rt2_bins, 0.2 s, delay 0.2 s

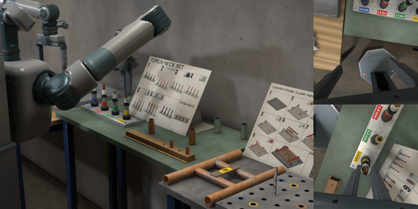R 544 -170 138, 0 0 -100, 100 -1 0, 26. L 384 120 241, 0 0 -100, 0 -100 0, 128. Base. Camera -1234 -1517 757, 80 53 -29, 55 -83 -1

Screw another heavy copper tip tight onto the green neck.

0 125 121 160 129 127 170 203 128 128 128 128 128 128 0 128 128 128
